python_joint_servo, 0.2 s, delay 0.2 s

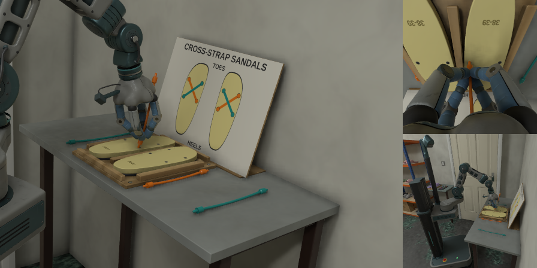R joints -30 55 16 115 2 33 -40, 580 -105 71, 23 -15 -96, 95 25 19, 4, tips 0 -11 157, 13 0 158, 0 12 158, -12 0 158. Torso joints 530. Base. Camera -614 -606 490, 92 26 -30, 30 -95 10
arm.servo_j([-0.519, 0.952, 0.287, 1.998, 0.042, 0.577, -0.694])
arm.gripper.move(0.004)
arm.move_thumb(0.000, -0.011, 0.157)
arm.move_index(0.013, 0.000, 0.158)
arm.move_middle(0.000, 0.012, 0.158)
arm.move_ring(-0.012, 0.000, 0.158)
torso.move(0.530)
base.move(0.000, 0.000, 0.000)

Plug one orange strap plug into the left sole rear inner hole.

arm.servo_j([-0.518, 0.950, 0.296, 1.997, 0.042, 0.571, -0.693])
arm.gripper.move(0.000)
arm.move_thumb(0.000, -0.008, 0.157)
arm.move_index(0.011, 0.000, 0.157)
arm.move_middle(0.000, -0.003, 0.150)
arm.move_ring(0.004, 0.000, 0.149)
